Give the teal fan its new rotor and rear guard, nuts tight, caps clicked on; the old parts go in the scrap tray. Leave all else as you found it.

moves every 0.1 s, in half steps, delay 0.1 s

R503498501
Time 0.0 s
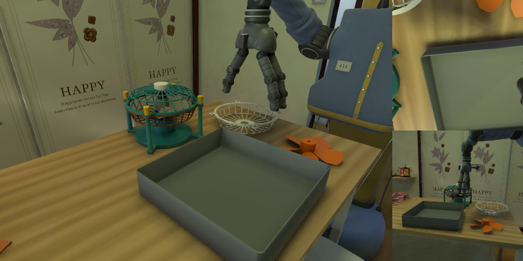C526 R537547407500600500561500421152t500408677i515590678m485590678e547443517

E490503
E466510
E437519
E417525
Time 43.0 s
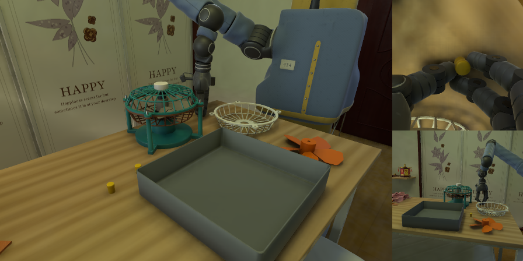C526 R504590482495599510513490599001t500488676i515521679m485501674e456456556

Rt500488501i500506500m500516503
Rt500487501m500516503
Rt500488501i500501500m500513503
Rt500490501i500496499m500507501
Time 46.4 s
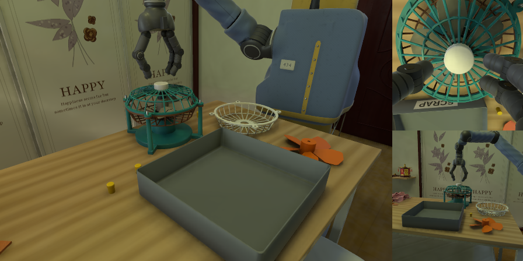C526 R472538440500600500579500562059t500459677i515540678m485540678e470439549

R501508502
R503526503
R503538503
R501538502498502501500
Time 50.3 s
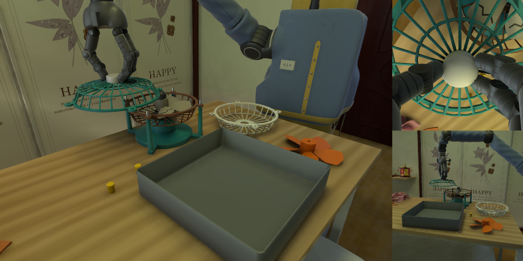C526 R441535415500600500598500479034t500472676i515529678m485529678e475442522

R435512442500558503500e512548406
R434516440500558503500e513558398
R435520442500556503500e524556393
R439524444500554503500e526568389
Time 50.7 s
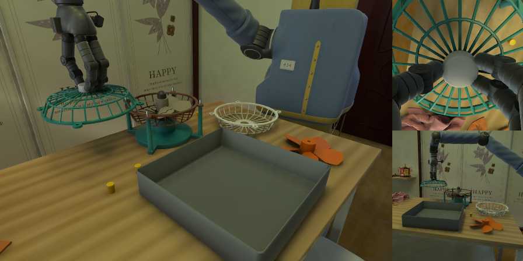C526 R427538402501600501581500441034t500472676i515529678m485529678e479449503

R455540457500542503500e508578414
R476570476500524503500e479574461
R489596493500510503500e459562500
R497610500498504501500e452558513
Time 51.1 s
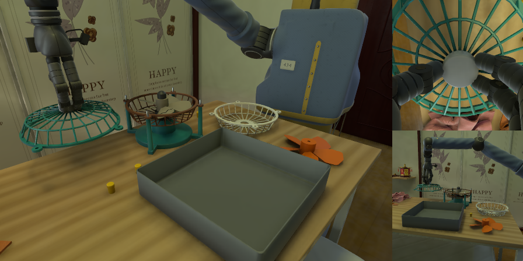C526 R418549394500600501563501422034t500472676i515529678m485529678e481462488

R500608497e456558509
R502596496498502501500e464556503
R503576497e473548501
R504554502e480538501
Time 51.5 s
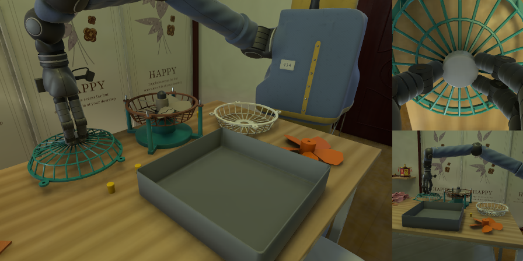C526 R418571393500600501561501421034t500472676i515529678m485529678e472472490

R503528503e488526497
R504510502e497518493
Rt500510497i500492498m500492498e500514490
R503500500500502500500t500501500i500500501m500500501
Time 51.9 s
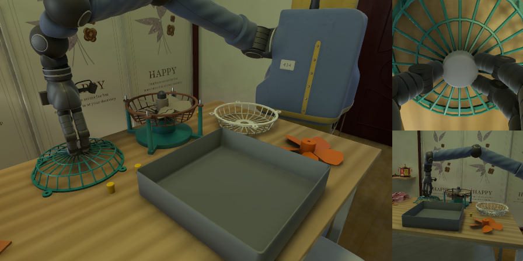C526 R418577394500600500561500421035t500472676i515529678m485529678e469476492

Rt500499500i500502500m500502500
Rt500498500i500503500m500503500
Rt500497500i500504500m500504500
Rt500491500i500508500m500508500
Rt500489500i500512500m500512500
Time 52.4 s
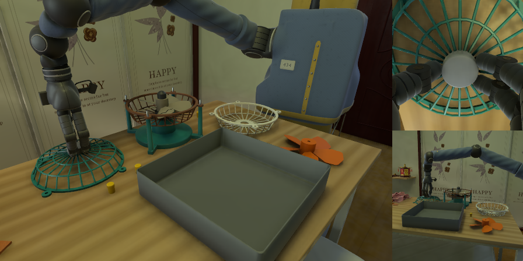C526 R417577394500600500561500420040t500469677i515531678m485532678e469476492

Ri500513500m500512500
Rt500496500i500510500m500509500
R504484502m500503500
R507458505500502500500i500498500
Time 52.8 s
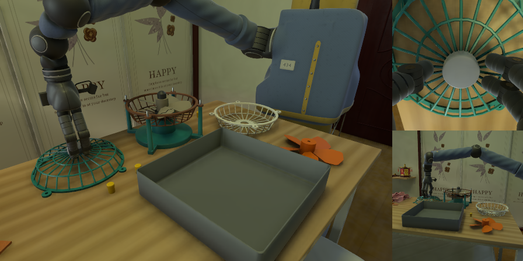C526 R417578394500600500561500420063t500459677i515544678m485543678e469476492

R516438513500510500500t500508500i500492500m500492500
R534436529500522500500t500512500i500488500m500488500
R552438545500536500500t500507500i500488500m500488500e484462557
R569438560500548500500t500506500i500489500m500489500e482452576
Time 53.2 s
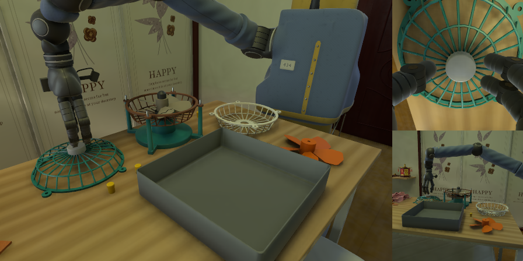C526 R420568396500600500554500416052t500465677i515539678m485539678e469471497

R580436567500556500500t500506499i500497500m500497500e487444582
R586438572502558499500t500502500i500499500m500498500e491446584
R587444574500560497500t500504499i500497500m500497500e497448582
R589454575500562497500t500509497i500492498m500492498e497456579
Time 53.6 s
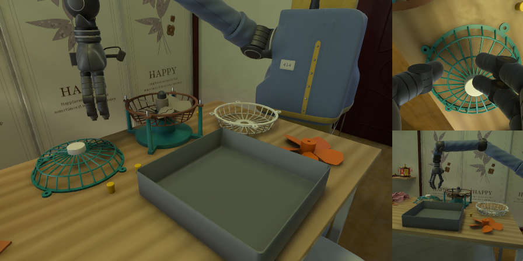C526 R436556409499600500520500402037t500472676i515531678m485530678e466458516

R591462578502564499500t500499500i500497500m500498500e500460580
R592466580502564499500e494472579
R591474578500566497500i500502501e500470577
R590484577500564497500e498478571
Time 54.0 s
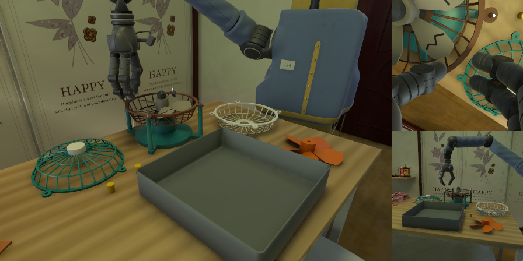C526 R454548425499600499475499403031t500473676i515527677m485527678e465449535

R582492570502556496500e491494559
R564496554502544496500e485508543
R543498535502530499500
R521498517502514499500
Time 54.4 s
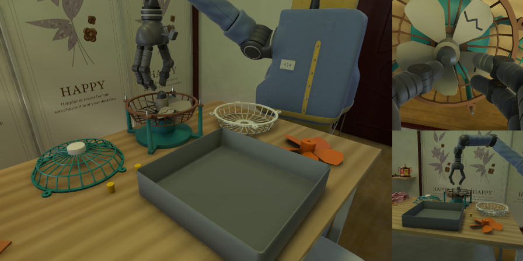C526 R470546439499600499439499421034t500471676i515527678m485527678e464446549

hold
hold
R504498499502500499500
R506506501
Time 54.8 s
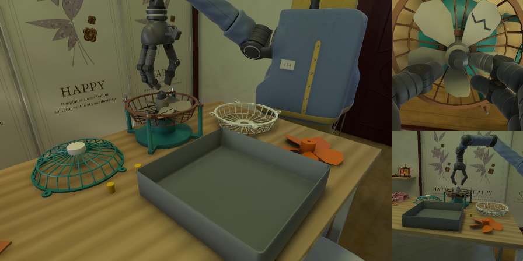C526 R472546441500600499434499425034t500471676i515527678m485527678e464446550

R506524501502494499500
R504536502502492499500
R503538500
R503528500
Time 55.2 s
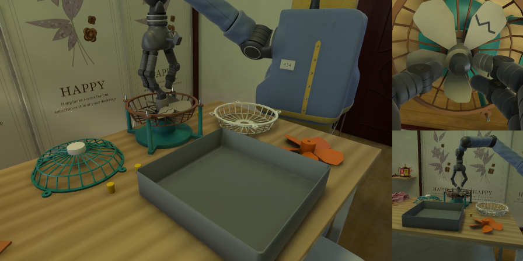C526 R472551441501600501437501423034t500471676i515527678m485527678e463448549

hold
hold
hold
Rt500505500i500496500m500495500
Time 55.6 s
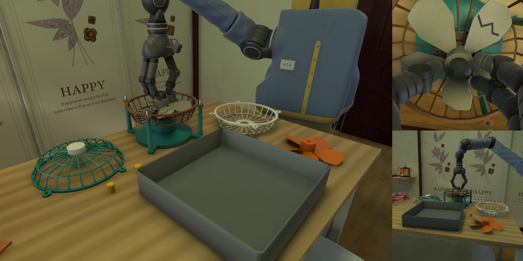C526 R472555441501600501437501422034t500471676i515527678m485527678e461451548

R503498500
Ri500496500
Rt500505500i500496500m500495500
Ri500496500m500495500
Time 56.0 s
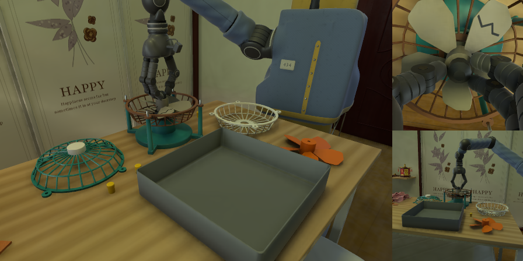C526 R472555441501600501437501422026t500475676i515524678m485523678e461451548

Rt500501500i500496500m500501500
Rt500499500i500496500m500501500
Ri500496500
Rt500505499i500498500m500495499
Rt500514496i500492497m500489497
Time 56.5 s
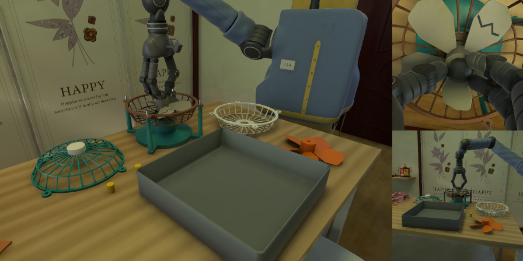C526 R472555441501600501437501422023t500476677i515520678m485524678e461451548

Rt500518493i500488495m500486495
Rt500519492i500486494m500485494
hold
Rm500485495
hold
Ri500488495
hold
R503496500498488501500e503496500
R500494500498462501500
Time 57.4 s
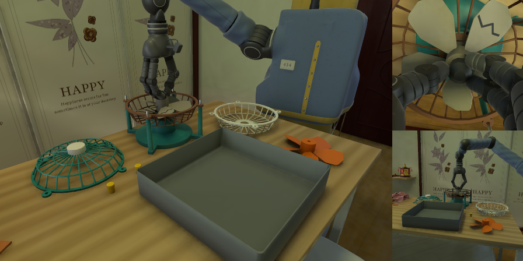C526 R473555441501600501437501423018t500479676i515518677m485521678e461451548

R498494501498436501500t500519492i500487495m500485495e517478502
R498494501500414500500t500522490i500485494m500483493e521470501
R500494500500402500500t500524489i500483494m500482493
R500494500500398500500t500525488i500482493m500481493e514480499
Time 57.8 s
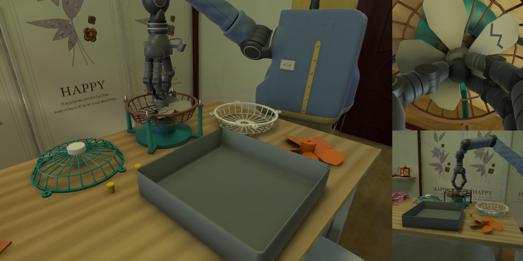C526 R472555441500600500472500404018t500479676i515518677m485520678e464446549

R500494500498398501500
R500494497498396501500e519480498
R500494497500398500500
R500494497500398500500e519478492
